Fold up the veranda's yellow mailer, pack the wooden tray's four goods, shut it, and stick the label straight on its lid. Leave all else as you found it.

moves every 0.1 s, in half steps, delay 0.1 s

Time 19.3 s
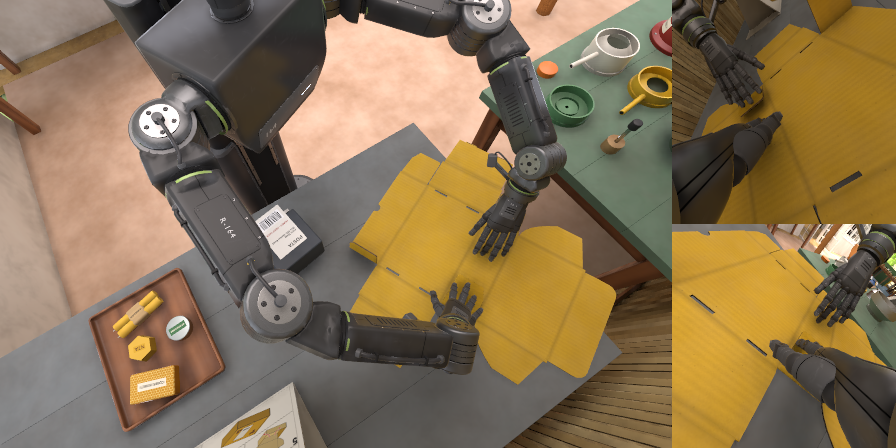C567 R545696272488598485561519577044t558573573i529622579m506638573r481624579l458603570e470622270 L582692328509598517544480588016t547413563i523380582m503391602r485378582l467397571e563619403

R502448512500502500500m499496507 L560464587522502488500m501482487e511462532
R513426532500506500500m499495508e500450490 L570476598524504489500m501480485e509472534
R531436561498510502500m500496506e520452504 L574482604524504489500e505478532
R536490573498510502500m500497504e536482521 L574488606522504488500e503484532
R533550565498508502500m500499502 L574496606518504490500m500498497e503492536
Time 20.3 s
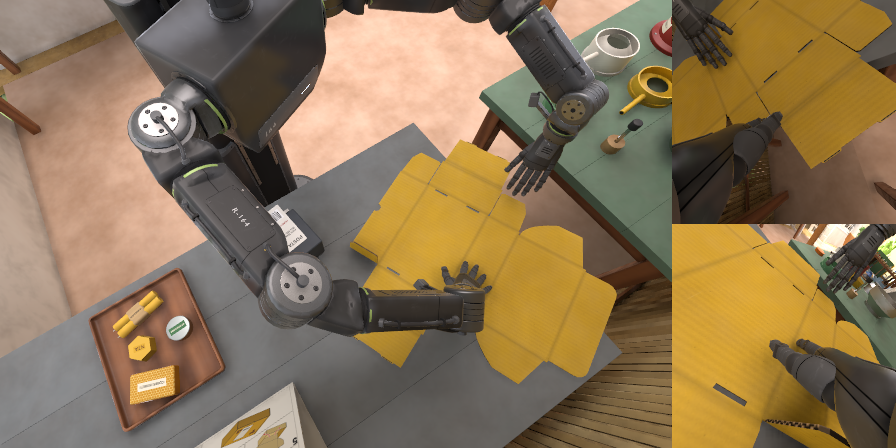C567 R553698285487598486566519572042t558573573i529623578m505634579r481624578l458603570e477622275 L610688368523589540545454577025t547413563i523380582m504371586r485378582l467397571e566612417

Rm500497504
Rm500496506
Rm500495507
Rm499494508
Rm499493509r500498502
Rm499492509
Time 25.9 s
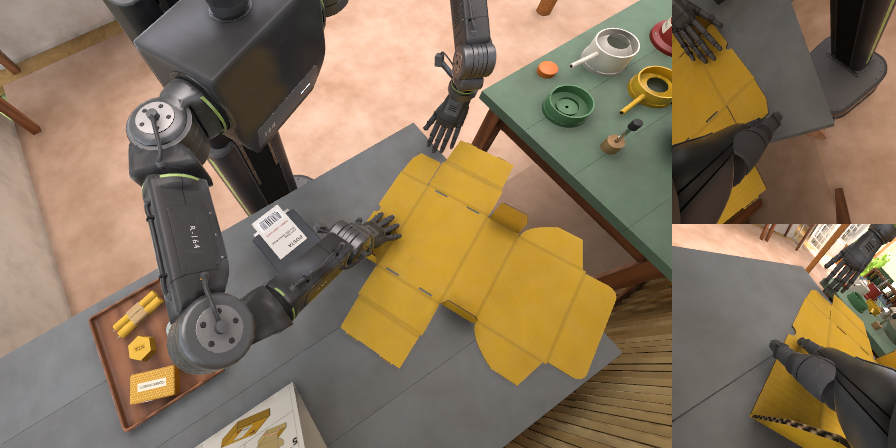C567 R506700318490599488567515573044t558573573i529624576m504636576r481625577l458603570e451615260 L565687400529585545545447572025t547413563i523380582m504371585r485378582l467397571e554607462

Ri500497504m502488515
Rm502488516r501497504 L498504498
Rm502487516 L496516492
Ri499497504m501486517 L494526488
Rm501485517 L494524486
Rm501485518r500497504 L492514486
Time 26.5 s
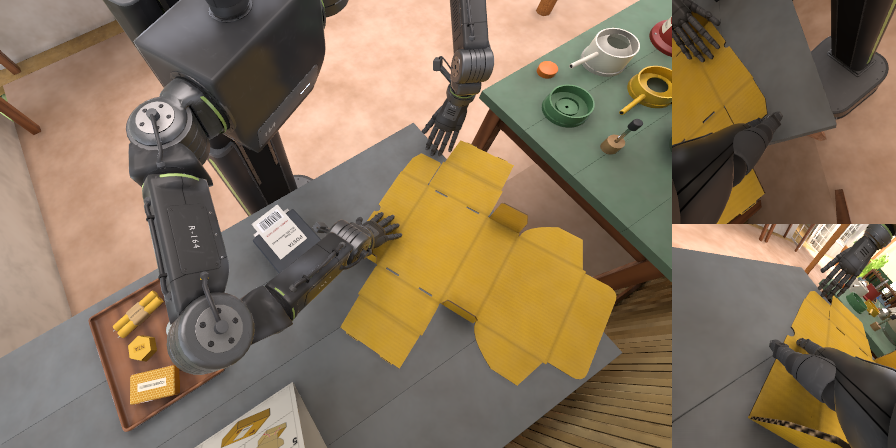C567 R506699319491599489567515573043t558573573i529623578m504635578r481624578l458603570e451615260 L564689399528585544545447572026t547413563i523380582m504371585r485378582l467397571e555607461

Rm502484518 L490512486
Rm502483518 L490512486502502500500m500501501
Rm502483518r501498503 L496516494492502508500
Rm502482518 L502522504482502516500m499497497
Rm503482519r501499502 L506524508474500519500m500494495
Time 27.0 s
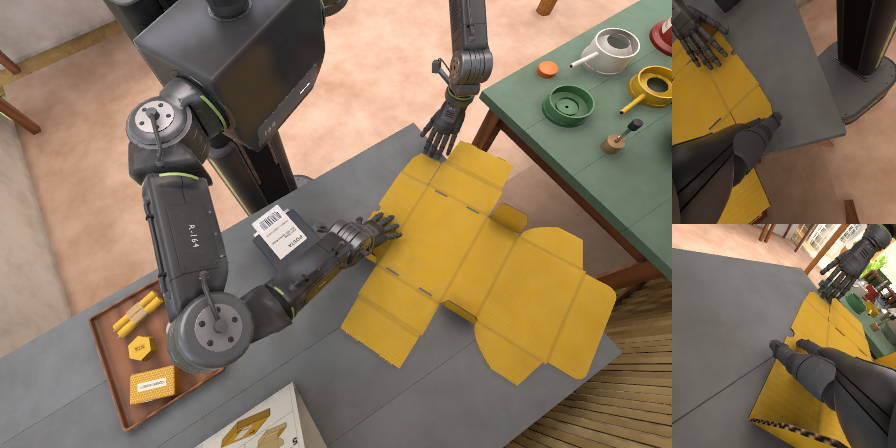C567 R507699319491599489567514573042t558573573i529622579m504634579r480624579l458603570e451615260 L562690397525589538548455575023t547413563i523380582m503377591r485378582l467397571e555608460

L504516506472500519500m500493494
Ri500499502m503481520r501499501 L500498500474500517500m501493493
L496482492476500513500m501491490
Ri500499501m502480520 L486464478482500512500m501489486
Rm502480520r501500499 L473452461486500508500m501489487
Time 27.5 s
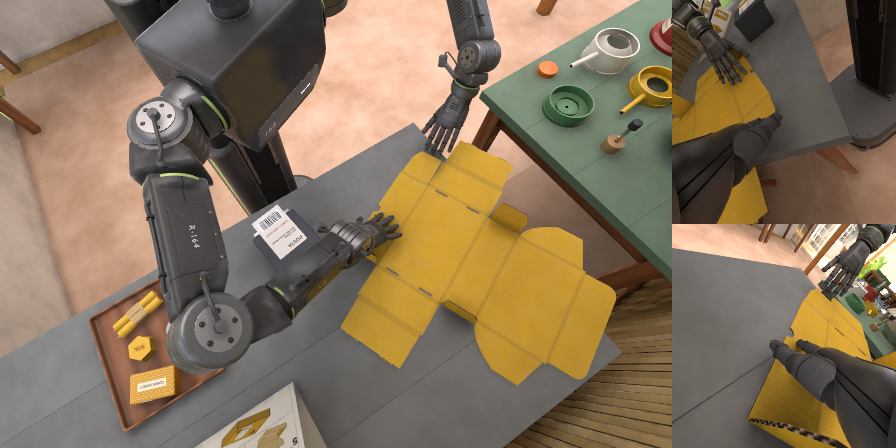C567 R507699319491599489567514573042t558573573i529622580m505634580r481623581l458603570e451615260 L563691397512597519552477582021t547413563i523380582m504379594r485378582l467397571e550610467

Rm502479520 L459448439492502506500m501486483
Ri499500500r501501498 L448458425m500491488e529484463
Ri499501500r501501497 L440482413m500491488
Rm503479520r501502496 L438510411
Ri500501499r501502496 L444538419i500503504m500493491
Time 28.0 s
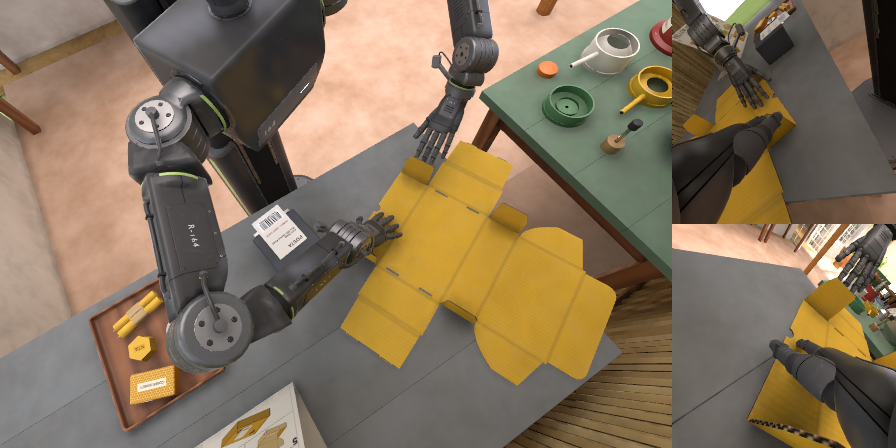C567 R507699319492599489567514573042t558573573i528622579m505633580r481623580l458603570e451615260 L553682383509599513553484583027t547413563i523377579m504369583r485376579l467397571e552608464

R496510496m502478521r500502495 L451552431502500498500i500501501m500497494
R500480492m502477522r500502494 L465562451502500498500m500499498e532520427
R514450486r500503494 L477564467502500498500m500501501e523518440
R551442473492500510500r500501498 L486554484504500496500m500502504
R589452464m499488510r499499502 L492530494500500498500m499503505
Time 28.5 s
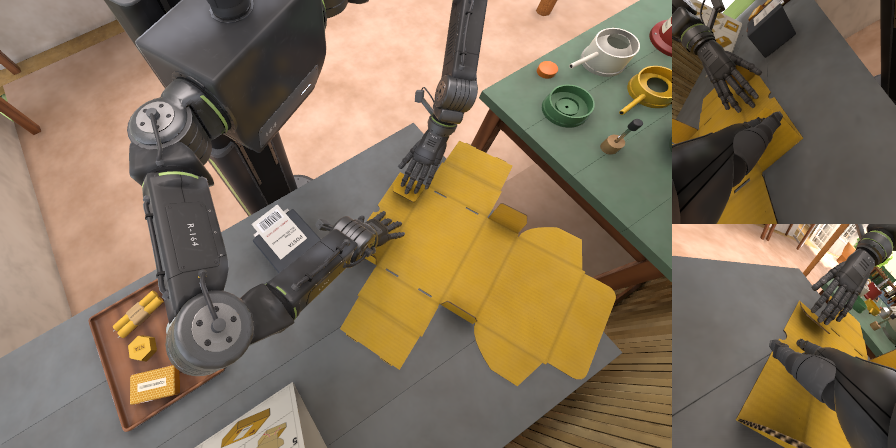C567 R508694317488598487567518573034t558573573i529623578m507618596r481626575l458603570e452612260 L545694371510598516553481583028t547413563i523380581m504365577r485378582l467397571e561611447

R617472461m498509493 L504476506490502506500m499504505
R631486463m498518484 L512434516478504514500m499503504
R633500465m498517483 L506424520468506519500m500504505
R625512471m499510489e581530546 L490442522463508523500
R593536478 L472466519461508525500
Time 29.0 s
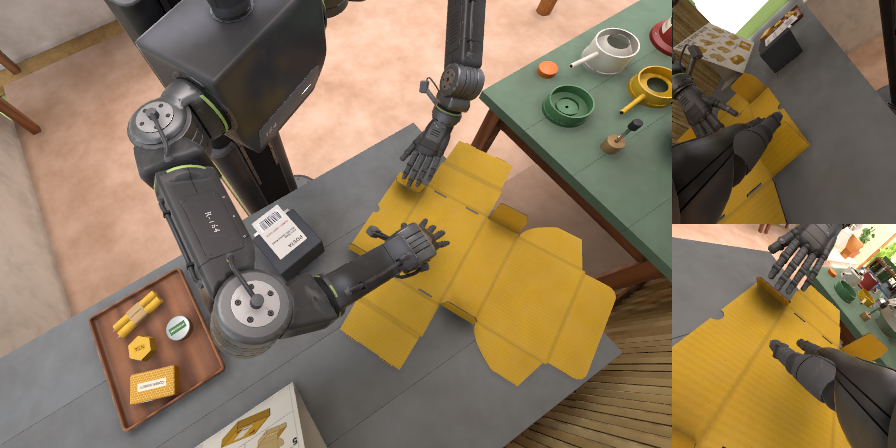C567 R534690309485598485566521572040t558573573i529623578m505629585r480624578l458603570e465609266 L545686372503600503556496583026t547413563i523380581m503370583r485378582l467397571e558610454

R556556487 L456480521463508529500
R524560493 L435492527467506533500m500501501
R506552496 L419504536473504537500
R500538498 L409516544479502542500
R498532500 L411532544485500540500
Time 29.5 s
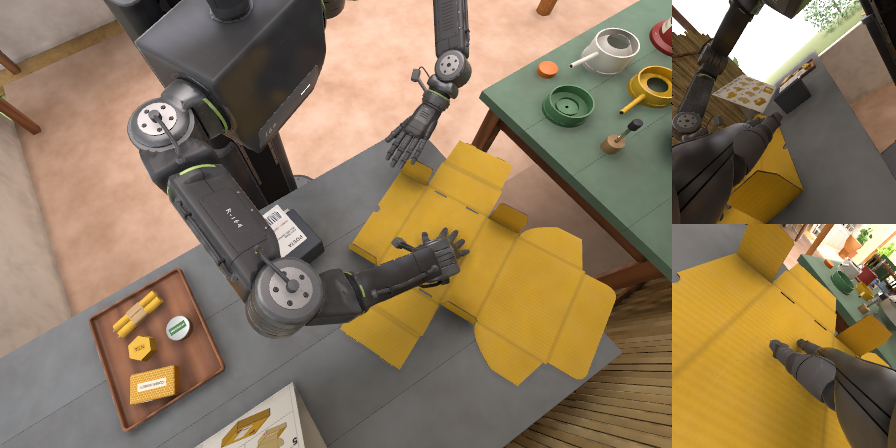C567 R544698307487598486566519572043t558573573i529623578m506636577r480624577l458603570e474618272 L532683377479596479557529577025t547413563i523380581m503371585r485378582l467397571e550615467

R498528500m499495507 L439562531491500528500e496528498
Ri500498502m498493510r501499503 L470582515
Ri500497503m498492512r501498504 L490566506
Ri500497504m498490513 L498536502
Ri500496505m498489515r501496505
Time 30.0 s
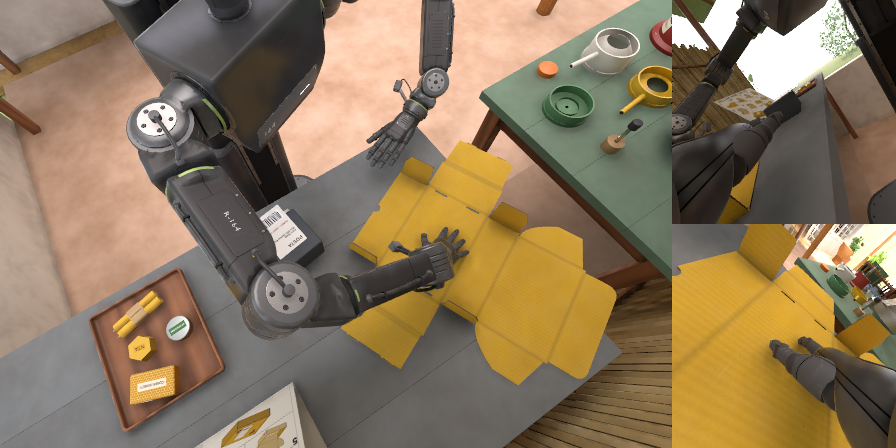C567 R544700307491599489567515573045t558573573i529624575m506637574r481626576l458603570e473620271 L521695382465590474551542575025t547413563i523380581m503372586r485378582l467397571e549621467

Ri500496505m498488515r501496505
Ri500496505m497487516
Ri500497505m497487517r501497505
Ri499497505m497486517
Rm497485518
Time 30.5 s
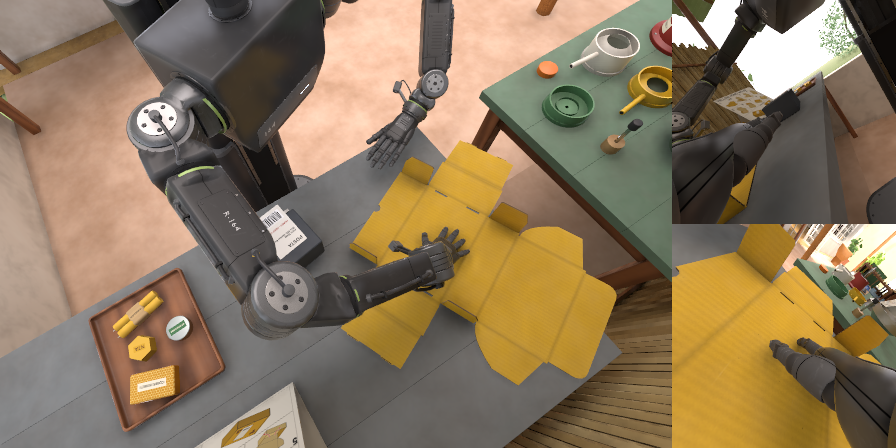C567 R545700307491599489567514573044t558573573i529623577m506636577r481625578l458603570e473620271 L521696382465590474551542575025t547413563i523380581m503372586r485378582l467397571e549621467

Rm497484518 L502502498
Rm497484518
Rm497483518
Rm497483519
Rm496482519
hold
Rm496481520 L516500490
Rm496480520 L541500477
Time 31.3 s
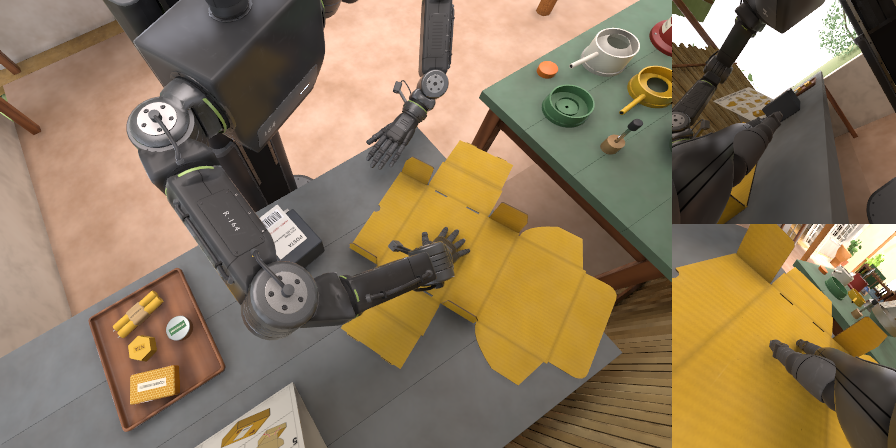C567 R545699307492599489567514573042t558573573i529622579m505634579r481624579l458603570e473620271 L521696382465590474551541575025t547413563i523380581m503372586r485378582l467397571e549622467

L559490463498500502500
Rm497479521r501499502 L565476455496498506500
Ri500498502 L563466451496496508500
Ri500498501m497478521r501499501 L565468449496496508500l498500500e513514474
Rm497478521 L569478445498494510500e513526468
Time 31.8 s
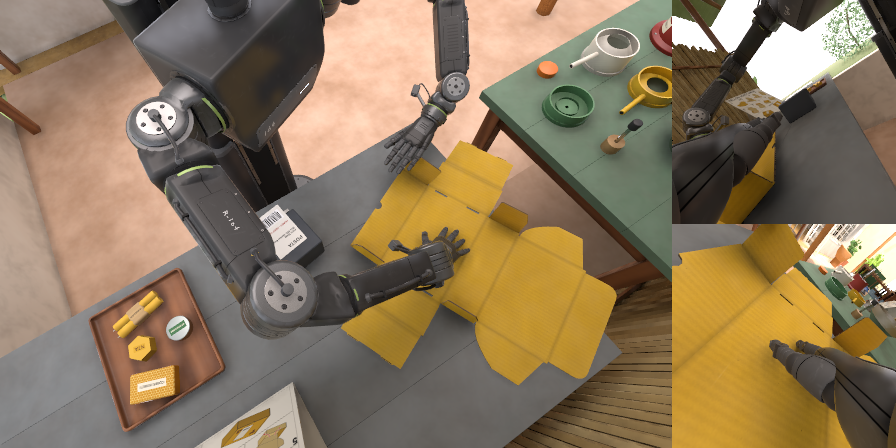C567 R545699308492599489567514573042t558573573i528622580m504634580r480623580l458603570e473620271 L533691374463588471550545574025t547413563i523380581m503372586r485378582l470396570e552622462

Ri501499500m497478521r502500499 L571490444500494514500l497501501e513538460
Ri501500498m497478521r502501498 L571502444504492516500l497501502e513546452
Ri501501497r502501498 L569514443506490520500l496501502e509554446
Ri501501496m497477522r502502497 L561526449511486524500l496503503e507554444
Ri501502495r502502496 L549534455519484530500l496503503e505552442
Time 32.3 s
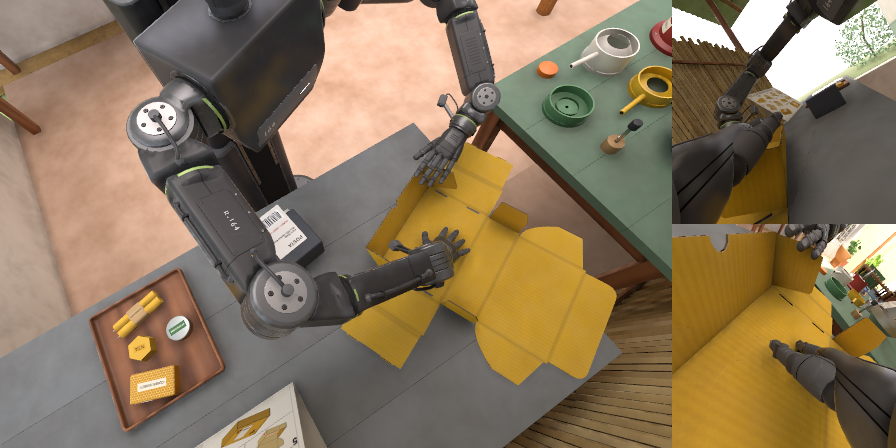C567 R545699308492599489567513573042t558573573i529622580m505633580r481623581l458603570e473620271 L547689362456584469542550576025t547413563i523380581m503372586r485378582l467394569e555630454

R488498488i501502495m497476523r502502496 L527518475516490520500l497503503e497536472
R482454478i500501499m497475523r501502496 L498488502500502500500l499502502e490514512
R477422467490502514500i499499503m497475523r501502496 L486466512492506478500
R475406463494506510500r499501498e474430477 L486462504495504466500
R481410464500514506500i500499502m501505496 L496470482503498460500l500498498
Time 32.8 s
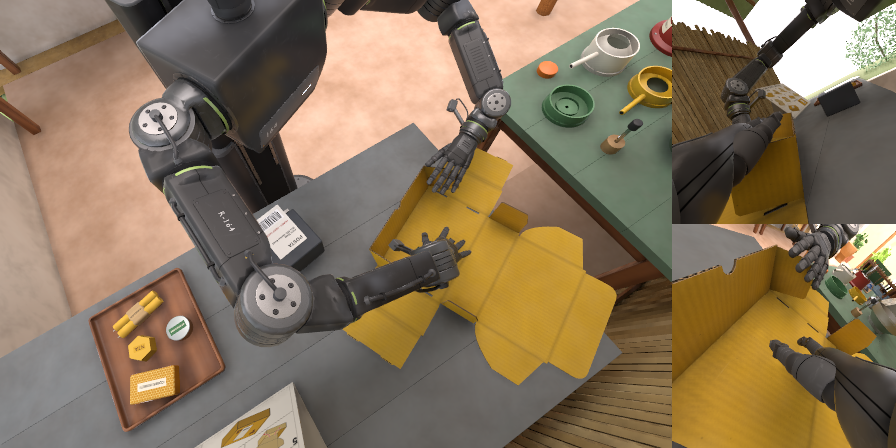C567 R542691304488598486567518572031t558573573i529623577m502612601r482623580l458603570e471615269 L551688359455584470539548579025t547413563i523380581m503372586r485378582l465400575e554636450

R487420464508522502500m503519484 L509478464511494460500l501497497
R491436466514532500500m503520482 L513486454517492458500
R491448468518538500500m502512487 L513490448519490458500l501497497
R493458472520540500500r499502497 L507494448523492460500
R495466474520540498500 L501498450529494465500
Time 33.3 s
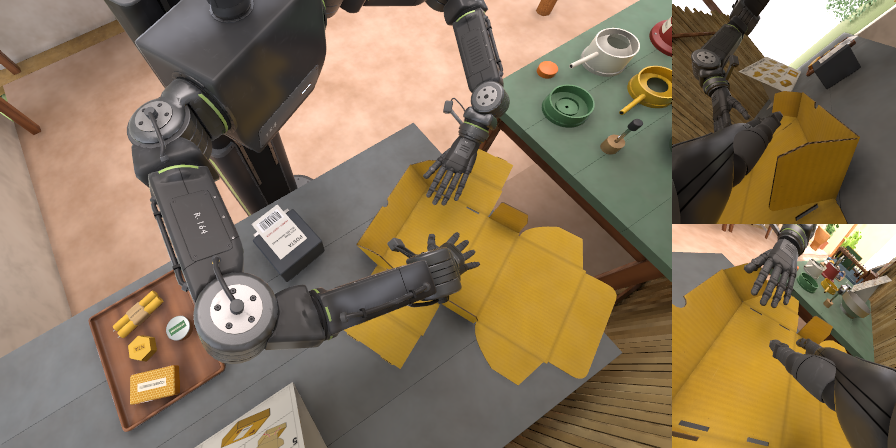C567 R540675297485599498580513559040t558573573i529623578m505630585r482622581l458603570e462606264 L554684351483596479547527584025t547413563i523380581m503372586r485378582l466397572e557628449

R495474476522540498500m500502497 L493504452535494469500
R497480474524538499500 L485508452539496475500l500499499
R499486474526536501500e472504489 L481516454541496477500e519482438
R503492472530534503500 L479526456540496481500e516482394
R511498474534530503500 L481544466532496485500e510488406
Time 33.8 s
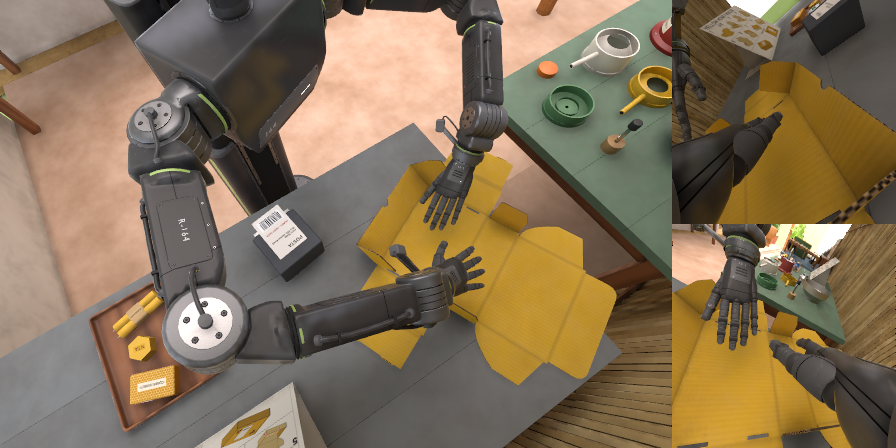C567 R540670292488597519594505535040t558573573i529623578m505630585r481622581l458603570e454606261 L552686342504600506546493588025t547413563i523380581m503372586r485378582l466396570e563622432

R519504476536526503500 L486562478522498490500e502506430
R524508481538522503500 L492568492510498494500
R528508485540520503500 L496560498
R532510487542520505500 L498546502
R534512485542520505500 L498534504m500501501
